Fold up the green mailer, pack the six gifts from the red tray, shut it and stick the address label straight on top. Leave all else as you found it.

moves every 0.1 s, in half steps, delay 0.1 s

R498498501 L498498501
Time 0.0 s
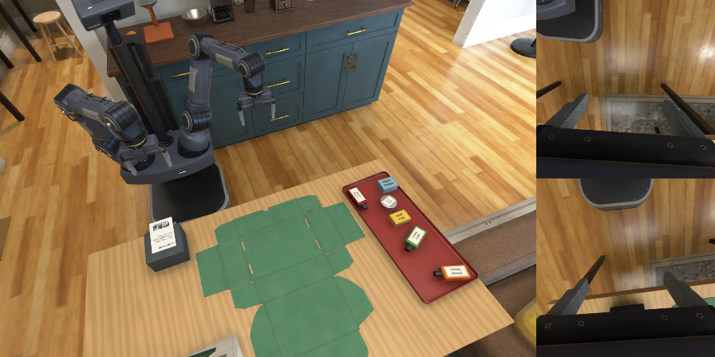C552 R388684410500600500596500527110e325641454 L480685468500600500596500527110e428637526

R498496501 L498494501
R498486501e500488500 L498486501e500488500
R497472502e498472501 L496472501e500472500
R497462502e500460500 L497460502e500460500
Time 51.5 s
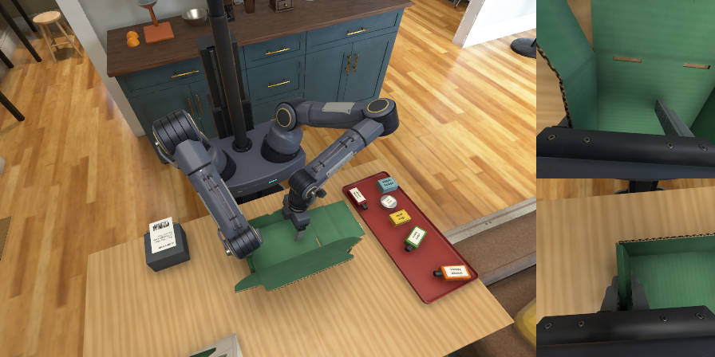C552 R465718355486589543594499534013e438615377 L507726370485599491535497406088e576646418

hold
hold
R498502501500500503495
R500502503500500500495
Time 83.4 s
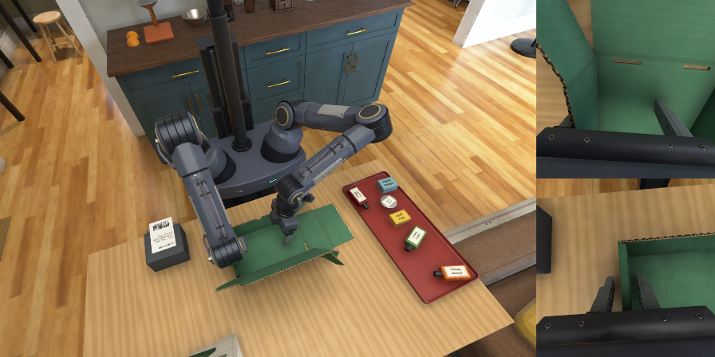C552 R454719350484589543594500535031e439614378 L497726366485599493535498406085e569644410

R505428493480498491540 L500420503e501472517
R507434492481490489540 L501414504e502470522
R511452494484478487540 L510424500502494503460e504472525
R519470495485452481540 L537448496505476509460e521482539
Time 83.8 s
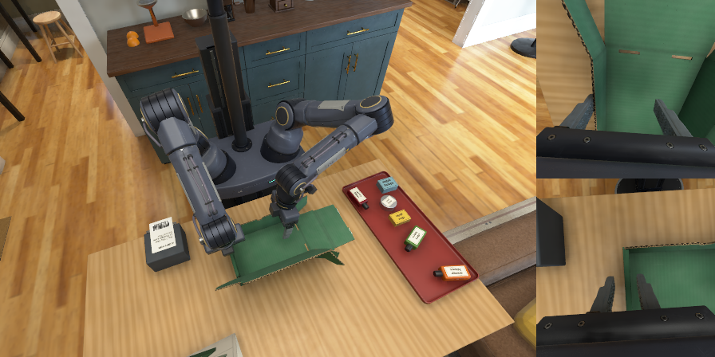C552 R455705348489595530593499538031e431605388 L497711366484598494535501406084e569638414

R526482494484424474540 L566472493507458515460e542494556
R536492497486408470533 L585488494507450518460e548504564
R539496497488402469500 L592494490508444519460e546506568
R539500497486402470500 L588496486510442523460e541512562
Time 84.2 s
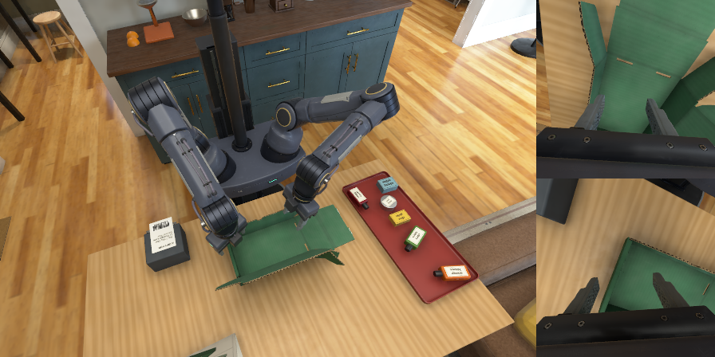C552 R461701346495599516561490578086e425602392 L510703364476597493558509419053e576636425

R539502497486400470500 L589498483514440527460e538520554
R537508498488406472500 L587500477517438535460e539532546
R531516501490420475500 L582504471518438539468e535542534
R520530502493446482500 L577506462520438541500e529548520
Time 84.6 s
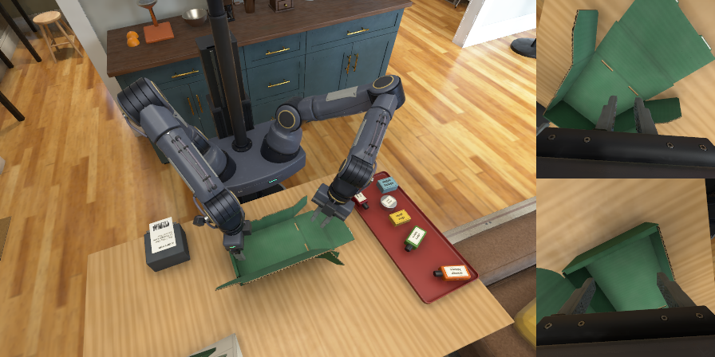C552 R469701346509599508492493599090e419602391 L529702360460591489583531454017e585640438

R510546503497470490500 L571506454521440539500e522548505
R502564503 L558506438522446534500e510544477
R500574503 L543506425523454525500e496540450
R497574502 L529506418523462520500
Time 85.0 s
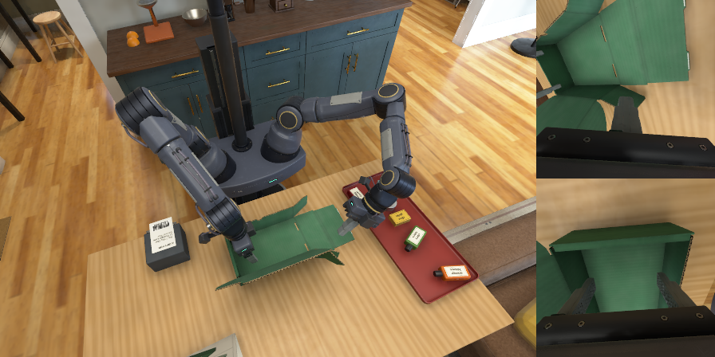C552 R472711346516598508465498594090e419605385 L545704350442579480581559498000e589650439

R497566502 L518510419521468517500
R497546502 L498522440513480507500
R498530504 L480534462507490499500
R500518503 L475534482502496496500
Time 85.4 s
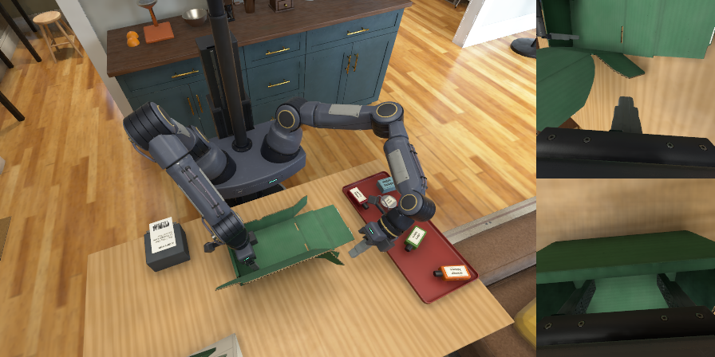C552 R472725346516598508465497594090e423610379 L549707334438575478571566525000e585656425

R497518502 L480528488
R497518502 L488516494500500497500
L496506498
hold
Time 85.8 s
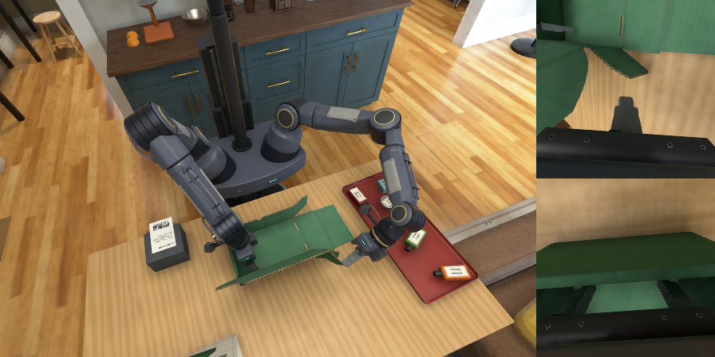C552 R472726346516598506465500594090e423610378 L545713331439576478571565527000e583658421

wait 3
L497498500
hold
L497498500
hold
hold
L489508506
L479520512500502500500
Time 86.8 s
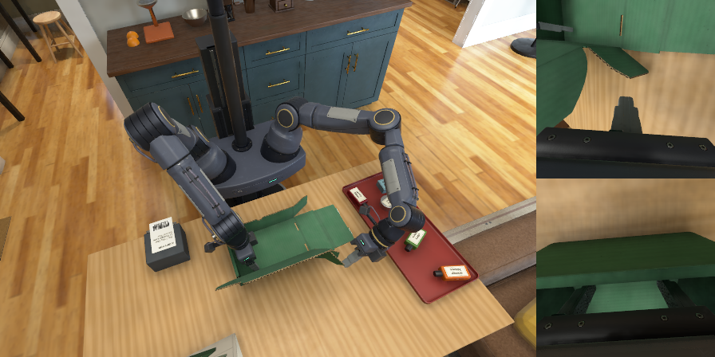C552 R472726346516598506465500594090e423610378 L544713331440577478572564527000e583658421

L476528524
L477532539499502498500
L485530561e527502547
L491524576
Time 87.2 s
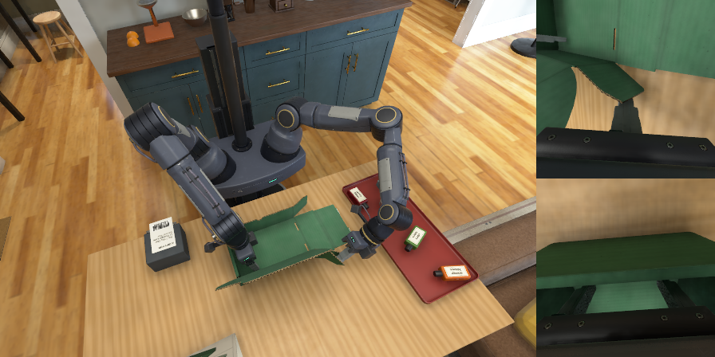C552 R472726346516598506465500594090e423610378 L540719335440577478572564526000e585659424

L479516576495498497500
L457508568491496492500
L440504553489496486500
L429500536489494480500
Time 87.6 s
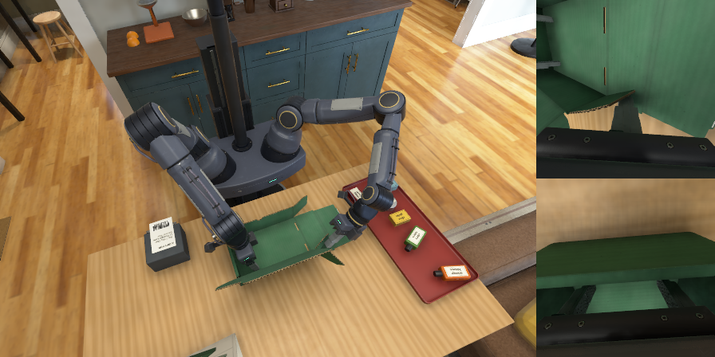C552 R472726346516598506465500594090e423610378 L535723351443578474574563525000e590654437

R497518502 L421500517490492475500
L420500502489492468500e423398449
L425500486490492462500e398400430
L434498468489490460500e385418423
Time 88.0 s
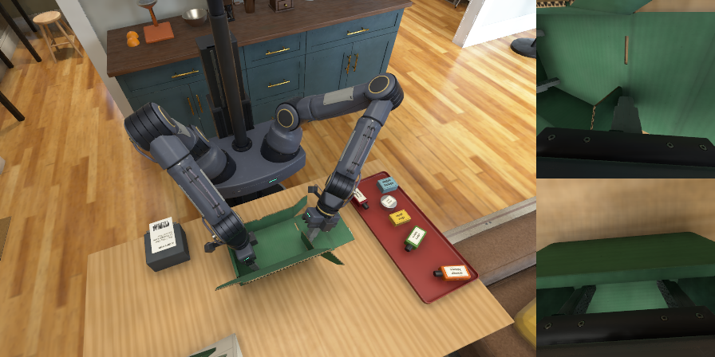C552 R472726346516598506465500594090e423610378 L518723355463586464585547525000e580635433

L450496447490492465500e399450427
L469496435494494474500e424484437
L485498446496494483500e453500453
L493498465497496490500
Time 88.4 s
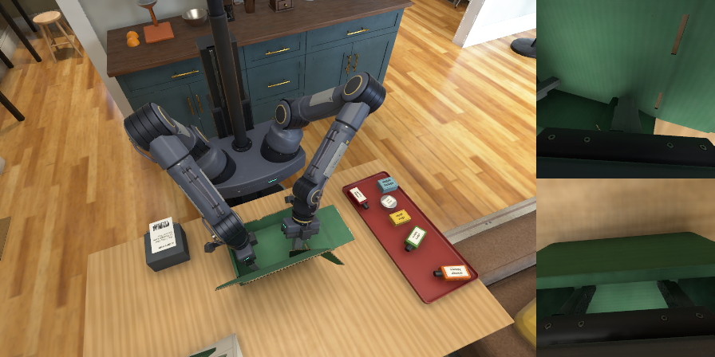C552 R472726346516598506465500594090e424610378 L508723344485589458592528527000e559624418

L496498483498498494500
hold
R498518504
hold
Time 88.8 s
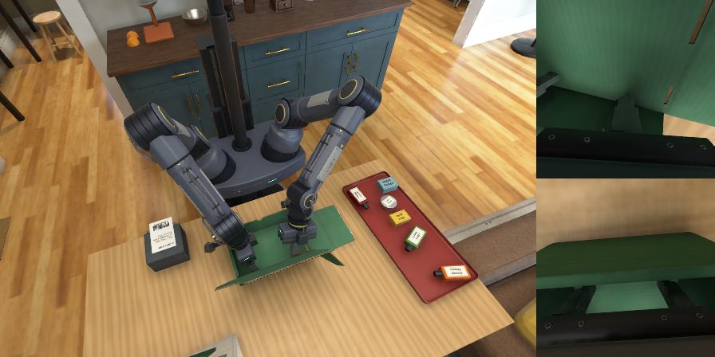C552 R472726346516598506466500594090e424610378 L507723341489590457593525528000e556624414

hold
L505498516501502504500
L513498538503502510500
L523500561507502512500
L533500573516504510500
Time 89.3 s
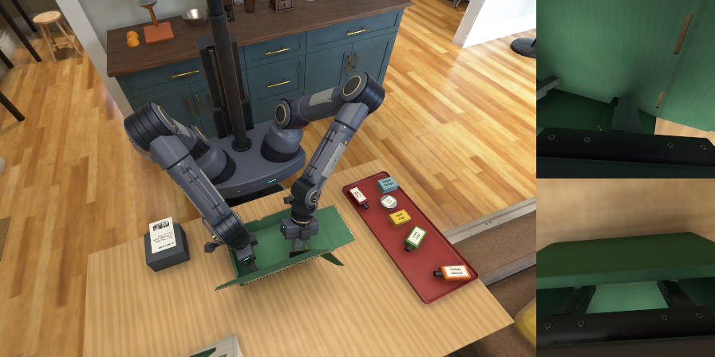C552 R472726346516598506466500594090e424610378 L509723346484590459592529528000e558624417

L545500572525504508500
L549496571532504508500
L545488582533504507500e549514555
L537482591528504503500
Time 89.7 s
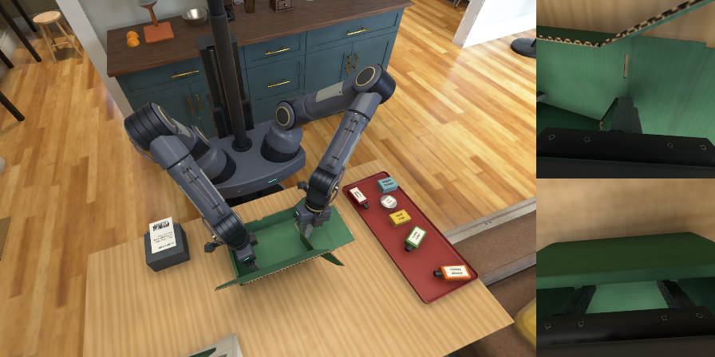C552 R472726346516598506466500594090e424610378 L519722362478595476591529531000e569625428

L550480588520504502500
L565478581514504502500
L555480579510502503500
L533484586508500501500
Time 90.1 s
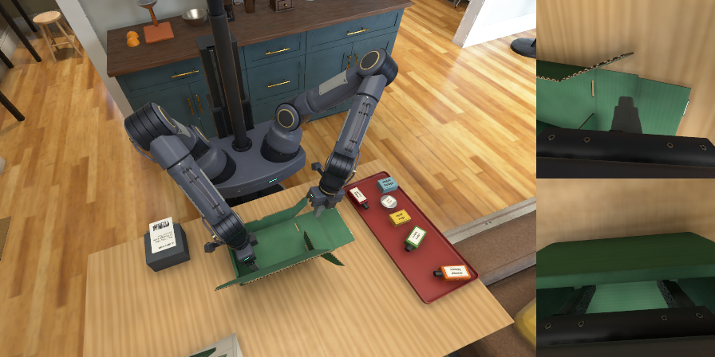C552 R472726346516598506466500594090e424610378 L530718380476596489591527532000e574622444

L498492591e481466572
L467500587
L443506563
L432508534
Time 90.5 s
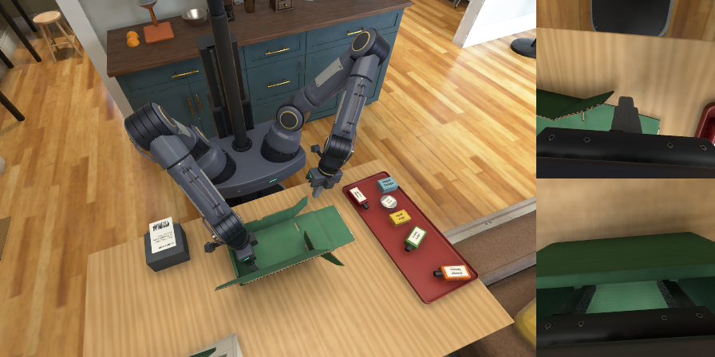C552 R472726346516598506466500594090e424611378 L528717398476597491591526533000e571614459

L444510494
L472510458
L510512438
L537512434e531540462
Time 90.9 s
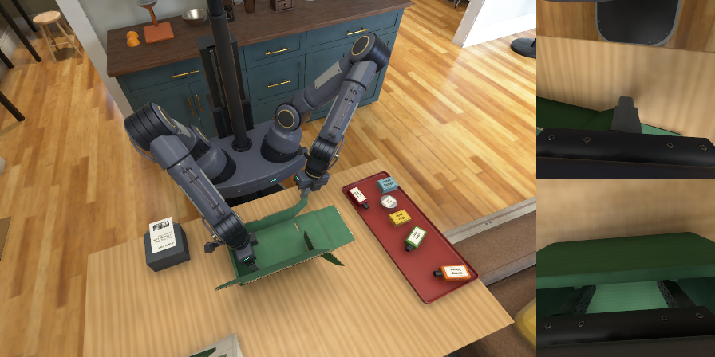C552 R472726346516598506466500594090e424610378 L519719395476597492591526533000e569614452

L534514427504502499500
L516512423508502497500
L491508425509502495500
L471508428512500496500
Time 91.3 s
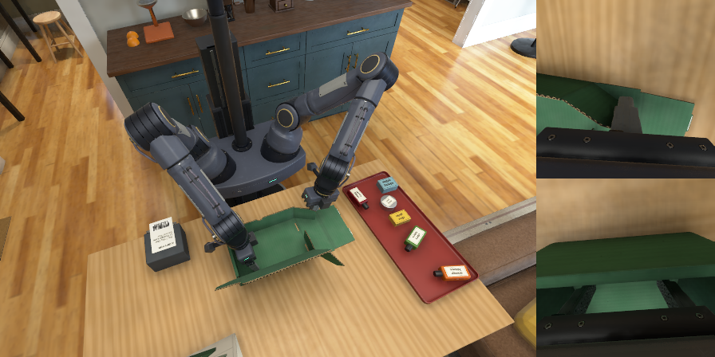C552 R472726346516598506466500594090e424610378 L525722380477597496591523533000e574623440

L455508434513500494500
L445508444512502493500e464530413
L430506461509502493500e458524421
L423504480509500493500e453514435
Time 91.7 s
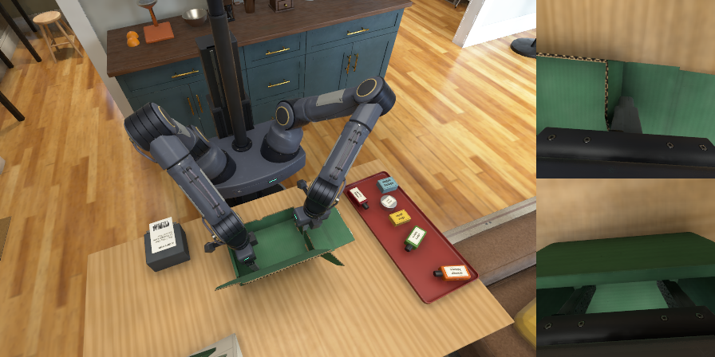C552 R472726346516598506466500594090e424610378 L515723366481598506593516534000e569630421

L427500507507500492500
L437500530504500492500
L458498534501500494500
L473498524
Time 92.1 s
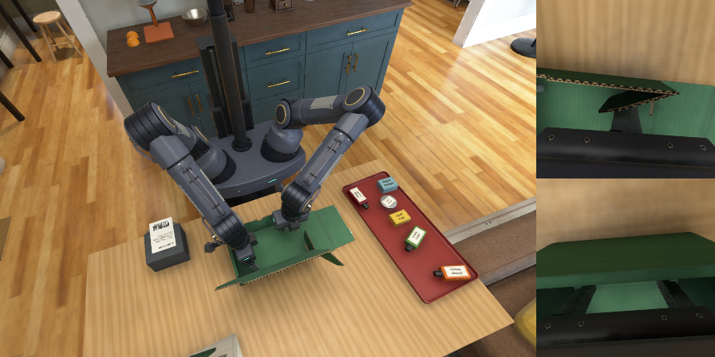C552 R472726346516598506466500594090e424610378 L500724369486599510593509534000e559630411

L488498514
hold
hold
L498500501
hold
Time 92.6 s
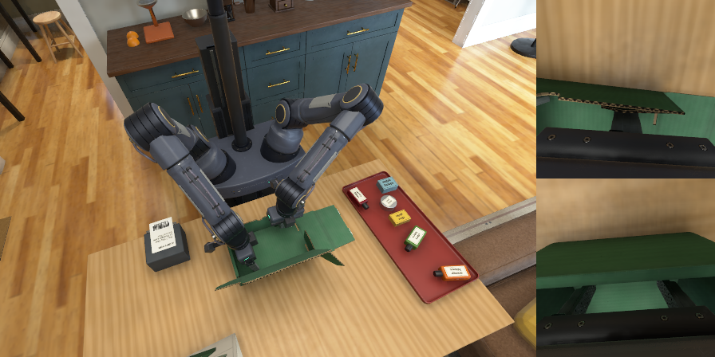C552 R472726346516598506466500594090e424610378 L498724371487599510593509534000e557629411

hold
hold
hold
L498502501
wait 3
L511500488
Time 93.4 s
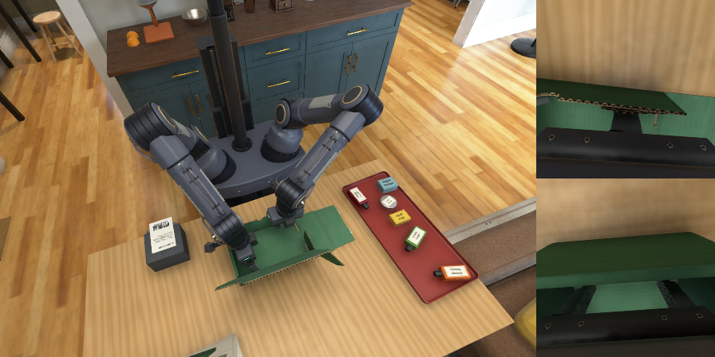C552 R472726346516598506466500594090e424610378 L498724371487599510593509534000e557629411

L528498475498500501500
L552496466494500499500
L568492469492500496500e526502523
L581486486491500489500e526488536
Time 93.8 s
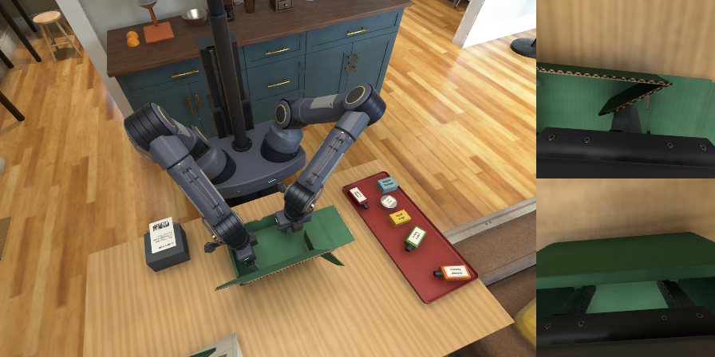C552 R472726346516598506466500594090e424610378 L504724367486599508593510534000e559630412

L589482506490500485500e521474549
L591482524492500483500e520464561
L596486536493500485500e521466565
L598496537e526476564
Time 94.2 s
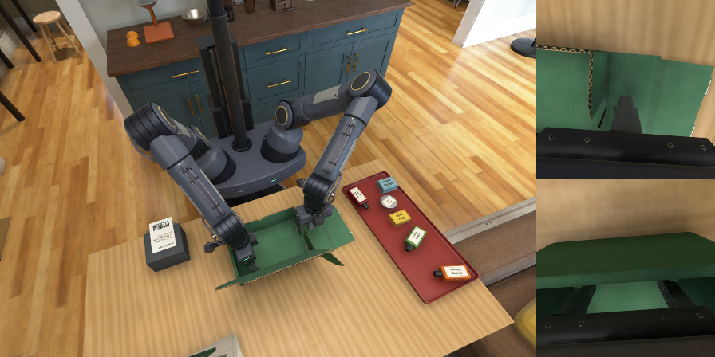C552 R472726346516598506466500594090e424611378 L525720368497600501594502534000e565625422

L599504534499500496500e529490562
L596508531e528498554
L596508531
L582508526
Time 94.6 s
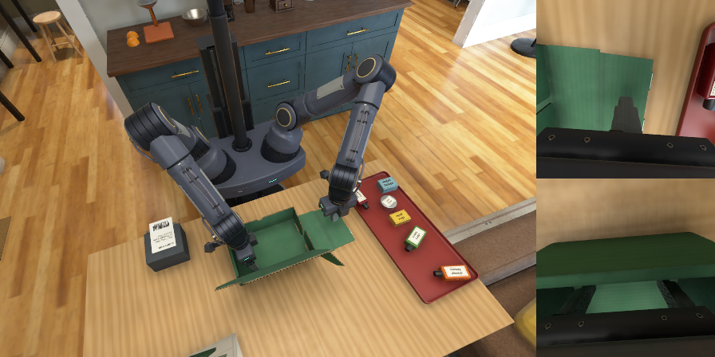C552 R472726346516598506466500594090e424611378 L547721375500600500594500533000e571622436

L558506518
L533502512
hold
hold
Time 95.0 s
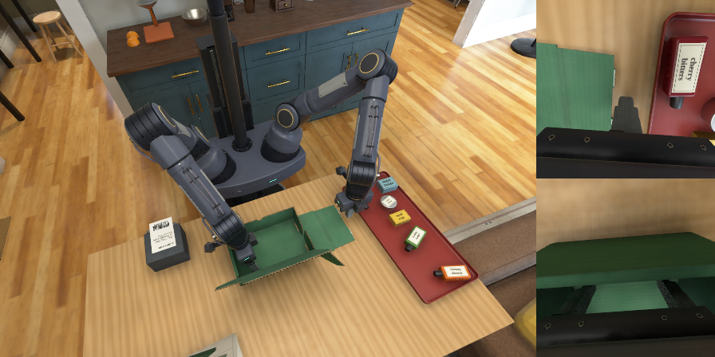C552 R472726346516598506466500594090e424610378 L557722379500600500594500533000e574621442

hold
L499508498
L496518498
L496522498
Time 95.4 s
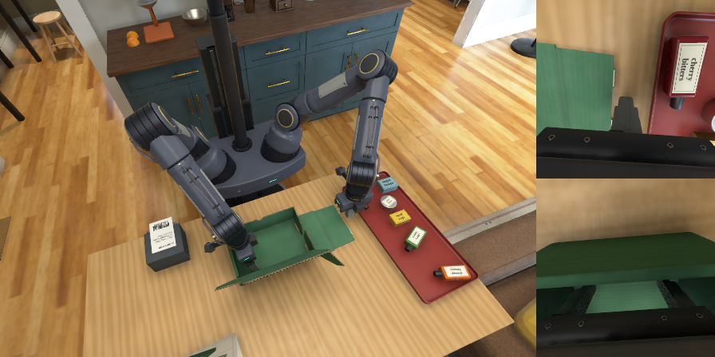C552 R472726346516598506466500594090e424610378 L558723379500600500594500534000e574622442

L494520499
L490512497
L486502496
L482500494
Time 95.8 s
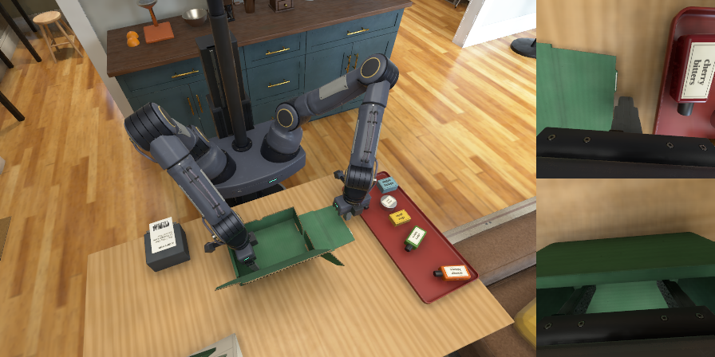C552 R472726346516598506466500594090e424610378 L556727378500600500594500534000e574623440

L482500494
L488500497
L490496497
L485478497499500506500
